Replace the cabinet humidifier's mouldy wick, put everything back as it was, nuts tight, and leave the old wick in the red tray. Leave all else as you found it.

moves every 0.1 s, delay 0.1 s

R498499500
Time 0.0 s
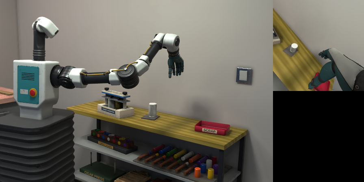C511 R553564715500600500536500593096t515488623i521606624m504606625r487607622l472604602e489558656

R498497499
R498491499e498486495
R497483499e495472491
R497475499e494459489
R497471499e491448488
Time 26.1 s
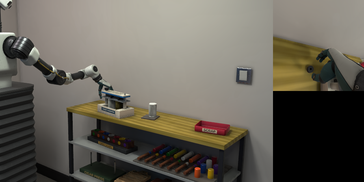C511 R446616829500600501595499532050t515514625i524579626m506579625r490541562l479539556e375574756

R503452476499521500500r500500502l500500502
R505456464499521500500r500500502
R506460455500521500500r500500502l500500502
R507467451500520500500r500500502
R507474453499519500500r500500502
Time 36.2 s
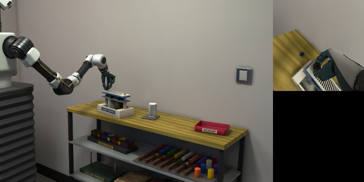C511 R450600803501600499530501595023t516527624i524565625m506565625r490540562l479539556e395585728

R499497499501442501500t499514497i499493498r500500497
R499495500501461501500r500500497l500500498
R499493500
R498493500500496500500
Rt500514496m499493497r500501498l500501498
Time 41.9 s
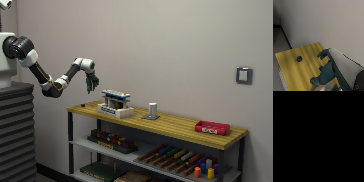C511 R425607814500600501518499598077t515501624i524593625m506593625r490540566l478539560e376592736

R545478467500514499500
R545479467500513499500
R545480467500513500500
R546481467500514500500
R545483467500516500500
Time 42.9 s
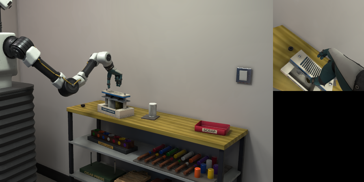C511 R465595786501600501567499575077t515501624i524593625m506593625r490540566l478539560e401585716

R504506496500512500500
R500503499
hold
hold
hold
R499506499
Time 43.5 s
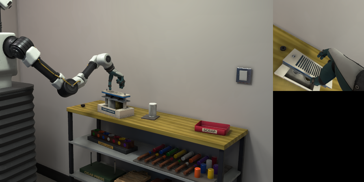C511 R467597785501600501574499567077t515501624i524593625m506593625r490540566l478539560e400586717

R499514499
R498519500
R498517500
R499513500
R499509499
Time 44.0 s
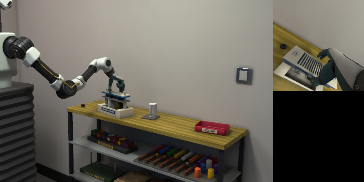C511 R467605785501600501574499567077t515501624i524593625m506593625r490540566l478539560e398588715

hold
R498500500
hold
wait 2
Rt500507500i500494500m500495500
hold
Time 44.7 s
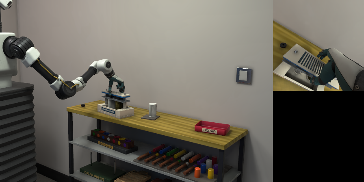C511 R467606785501600501574499567075t515502624i524592625m506592625r490540566l478539560e398588715

Ri500494500m500495500
Rt500506500i500494500m500495500
Rt500505500i500494500m500495500
Rt500505500i500495500m500495500
Rt500500501i500495500m500495500
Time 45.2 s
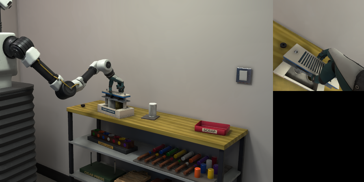C511 R467606785501600501574499567059t515509624i524583625m506584625r490540566l478539560e398588715

Ri500499500m500495500
Rt500501500m500499500
Rt501511499i499498500m500499499r500500499l501500499
Rt501519498i499493500m500495499r500500497l501500497
Rt501523497i499490499m500491498
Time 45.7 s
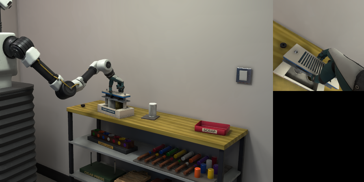C511 R467606785501600501574499567056t515511624i524582625m506582625r490540565l479539559e398588715

R499496500t501521497i499489499r500500497l501500497
R499493500t501521497i499488499m500489498r500500497l501500497
R499486500
R499478500r500500497l500500498
R498476499t501522497m500490498r500500497l500500498
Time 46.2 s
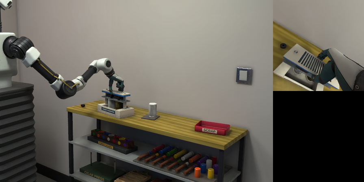C511 R467602785501600501574499567055t515511624i523581625m506581625r490540560l479539555e399587715

R498479499
R498486499r500501498l500501498
hold
hold
Rr499501499l500501499
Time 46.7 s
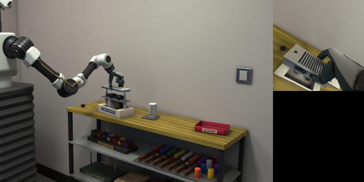C511 R467597785501600501574499567055t515511624i523581626m507581625r491541557l479540552e400586716

hold
R498497500
R497494502500497500500r500501499l500501499
R493491506500494499500
R484489515500491499500
R474490525500489500500
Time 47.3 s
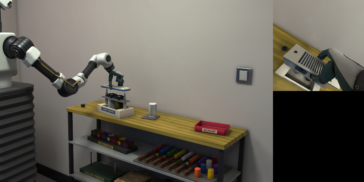C511 R465595787501600501569499572055t515511624i523581626m507581625r490542556l478542551e399585718

R466493535500488500500
R460497541500487500500
R458499544500487500500
R458500543500486500500
R458500543500485500500
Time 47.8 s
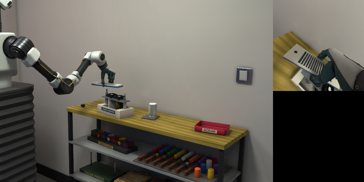C511 R447595806501600501553499585055t515511624i523581626m507581625r490542556l478542551e388586734

R458501542500485500500
R459506541500484500500
R462513539500483500500
R468527532500482500500
R476539524501482500500
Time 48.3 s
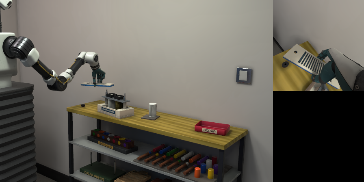C511 R429600826501600500527500596055t515511624i523581626m507581625r490542556l478542551e377583747

R486551513501483500500
R494555505501484500500
R498553500500486500500
R499547499500488500500
R499535499501491500500
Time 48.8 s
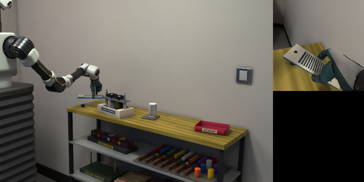C511 R425626829500600500502500600055t515511624i523581626m507581625r490542556l478542551e377585745

R499524499
R499514499
R499509499
R499504499500500499500
hold
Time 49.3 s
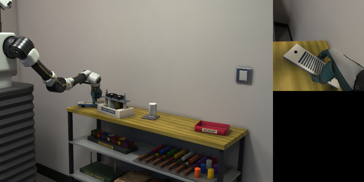C511 R425634829500600501497499600055t515511624i523581625m507581625r490542556l478542551e377586744

hold
Rt501517498i500492499m499493499r500501500
Rt500506500i500497500m500498500r500501500
R499498500t500499500i500501500m500501500r500499500
R499497500t500497500i500503500m500503500r500499500
R498491500t500495500i500505500m500505500
R498481500t500489500i500512500m500511500r500499504l500498504
R498467500500504500500t500492500i500509500m500509500l500499503
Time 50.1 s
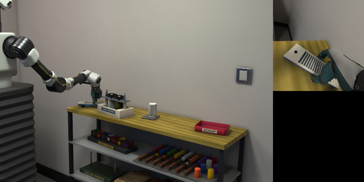C511 R425633829500600501497499600064t515507624i524586626m506586625r490542556l478542551e377586744

R499458499500509500500r500499507l501498506
R501458496500514500500l501499503
R505463492500517500500r500500504l500500502
R515468482500519500500l500500502
R525471472500520500500t500501500r500500502
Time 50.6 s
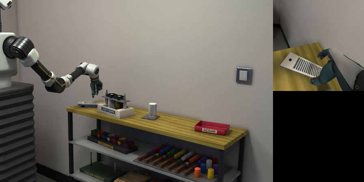C511 R427615827501600501517499599079t515500624i524593626m506593625r490541564l478540556e376587743

R534475461500520500500
R538479457500518500500l500500502
R541483454499515500500r500500501
R541484455499513500500
R540487455500512500500
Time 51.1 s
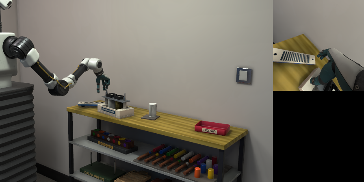C511 R445605808501600501545499589078t515500624i524593626m506593625r490540566l478539559e387589731

R540489455500513500500
R540492455500516500500
R537494459500518500500
R526499470500518500500
R514502483500515500500
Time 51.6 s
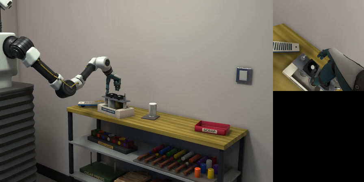C511 R464602788501600501566499575078t515500624i524593626m506593625r490541566l478539560e399587716

R504503493500510500500
R500500498
hold
hold
R499508500
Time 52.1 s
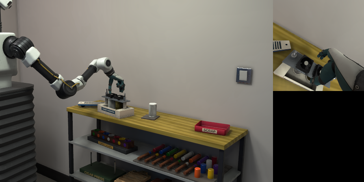C511 R467603785501600501574499567078t515500624i524593626m506593625r490541566l478539560e398588715

R499517500
R498523500
R498520500
R498516500
R499511499
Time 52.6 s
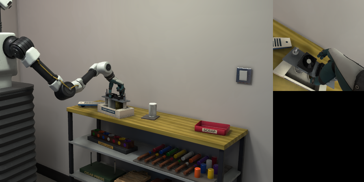C511 R467612785501600501574499567078t515500624i524593626m506593625r490541566l478539560e396590714

R499505500
hold
hold
hold
Rt500505500i500496500m500495500
hold
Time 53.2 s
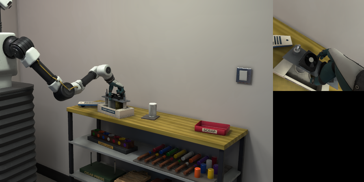C511 R467615785501600501574499567076t515501624i524593626m506593625r490541566l478539560e395591714

Rt500505500i500496500m500495500
Rt500505500i500496500m500495500
Rt500505500i500496500m500495500
Rt500505500i500496500m500495500
Rt500499500i500495500m500495500
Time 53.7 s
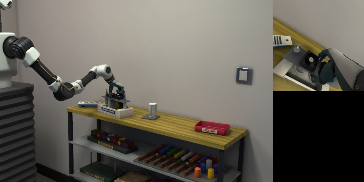C511 R467614785501600501574499567062t515508624i524586626m506584625r490541566l478539560e395591714

Ri500495500m500495500
Ri500495500m500499500
Ri500495500m500501500
Rt500501500i500499500m500499500
Rt500509500i500497500m500495499r500500499l501500499
Rt501517499i499494499m500491498r500500497l501500497
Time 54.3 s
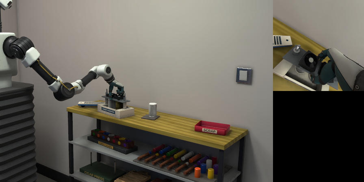C511 R467614785501600501574499567059t515507624i524581626m506581625r490541566l478539559e395591714

Rt501522498i499490499m500490498
R499495499r500500497
R499491499t501522498i499488499m500489498r500500497l500500498
R499483500l501500498
R498474500r500500497l501501498
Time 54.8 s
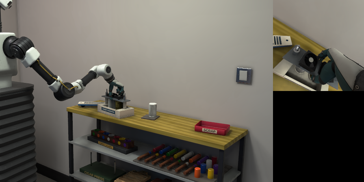C511 R467612785501600501574499567056t515508624i524580626m507580625r490540561l479539555e396590714

R498466500m499489498r500500497l500501498
R498465499
R498469500r499501497l500500498
R498477499
R499485500l500501498
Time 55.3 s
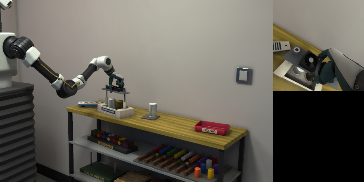C511 R467599785501600501574499567056t515508624i524579626m506580625r490541557l479540553e399586716

hold
R498497500499500500500r500501499
R498498499
hold
R498497500
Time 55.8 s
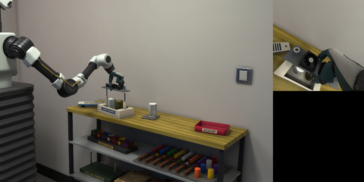C511 R467598785501600500574499567056t515508624i524579626m506580625r490542556l478541551e400586717

R497495502500496500500
R494492505500493500500
R487489512500489499500
R478488522501487499500
R467489533500486500500
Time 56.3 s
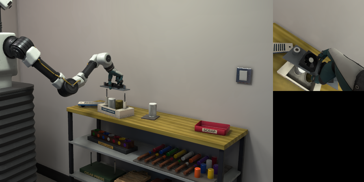C511 R463595789501600501565499576056t515508624i524579626m506580625r490542556l478541551e399585720

R460490540500487500500
R456492545500488500500
R456494546500489500500
R455497547500488500500
R456500546500486500500
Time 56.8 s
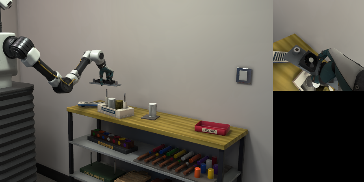C511 R443593810501600500548499587056t515508624i524579626m506579625r490542556l478541551e386584738

R457508544500484500500
R460516541501481500500
R468527533501480500500
R477536523501480500500
R487547512500481500500
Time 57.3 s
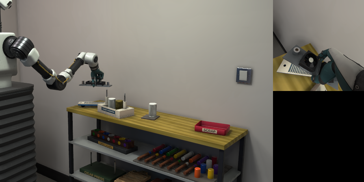C511 R427603829501600501520499598056t515508624i524579626m506579625r490542556l478541551e376583748

R494552504500483500500
R498549500500486500500
R500540499501490500500
R499527499501493500500
R498517499
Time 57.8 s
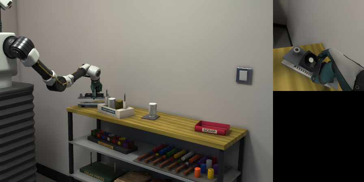C511 R426625830500600501498499600056t515508624i524579626m506579625r490542556l478541551e377584745

hold
R498501499
hold
hold
R500505500
R500512500
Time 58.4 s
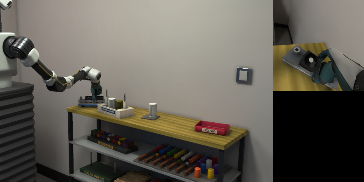C511 R425628830500600501497499600056t515508624i524579626m506579625r490542556l478541551e377585745

R499511499
R499503499500499499500
hold
hold
hold
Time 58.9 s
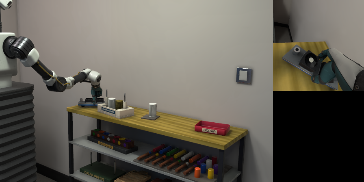C511 R426631830501600501496499600056t515508624i524579626m506579625r490542556l478541551e378585745

hold
R499500499t501517499i500492499m500492499r500501499
Rt500506500i500497500m500497500r500501500
Rt500499500i500501500m500501500r500499500
R498499500t500497500i500503500m500503500r500499500
R498493500t500495500i500505500m500505500
R498484500t500492500i500513500m500512500r500500503l500499501
R499471500t500495500i500510500m500509500r500499504l500498505
R499464499500500500500t500499500i500505500r500499507l500499504
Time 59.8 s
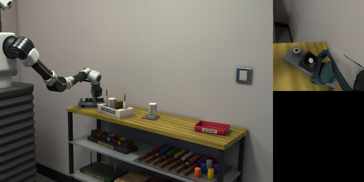C511 R426628830501600501496499600074t515501624i524589626m506589626r490541558l478541552e378585745

R501465496t500502500l500499503
R505471492r500500504l500500502
R514474482
R524473473r500500502l501500502
R531473464r500500502
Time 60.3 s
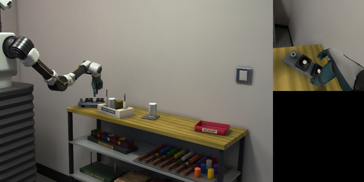C511 R429614825501600501496499600075t514501624i524591626m506591626r490540564l478540557e383584742

R534474460l500500502
R534475459l500500502
R535474459
R534475460
R535476460
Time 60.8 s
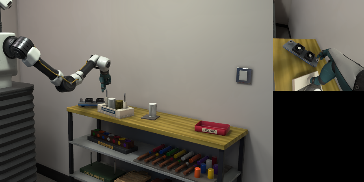C511 R447602806501600501496499600075t514501624i524591626m506591626r490540566l478539559e398581729

R535477459499500500500
R536478458
R537482457
R536487458
R530496464
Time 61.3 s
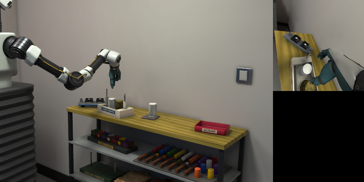C511 R465593787500600500496500600075t514501624i524591626m506591626r490540566l478539560e412572714

R523506472
R512522484
R504531494
R499531499
R499521500
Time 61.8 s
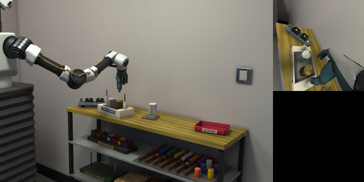C511 R473602777500600500496500600075t514501624i524591626m506591626r490540566l478539560e413572709

R498511499
R498503499
hold
hold
hold
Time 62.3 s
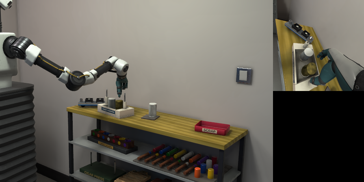C511 R473606777500600500496500600075t514501624i524591626m506591626r490540566l478539560e413573708

R498509501t501505500i500497500m500495500
R498520501
R498526501t500505500
R499524500t500505500i500497500m500495500
R498520500t500505500m500495500
R498516499t500504500m500495500
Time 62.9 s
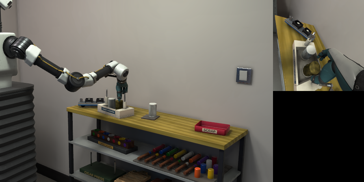C511 R473616778500600500496500600063t515508624i524587626m506585626r490540566l478539560e411576710

R498509499t500504500i500497500m500495500
Rt500504500m500494500
Rt500504500i500497500m500494500
Rt500504500i500497500m500494500
Rt500504500i500496500m500494500
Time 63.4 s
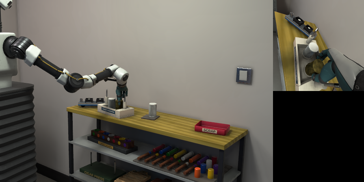C511 R473620777500600500496500600051t515514624i524584626m506576626r490540566l478539560e410577710

Rt500504500i500496499m500499499
Rt500499500i500496499
Ri500495500m500500499
Ri500495500
Ri500495500
Rt500501500i500499500
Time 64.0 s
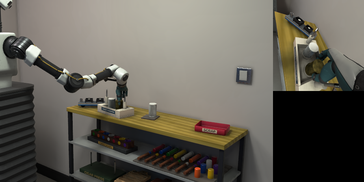C511 R473620778500600500496500600047t515513624i524575625m506575625r490540566l478539560e410577710

R498497500t501510499i499496499m500496499r500500499l500500499
R499495500t501519497i499493499m500492498r500500497l501500497
R499492500t502524495i499489498m500489497
R498488500i499489498r500500497
R498484500t501523496i499487498m500488497r500500497l500500498
R498481499l500500498
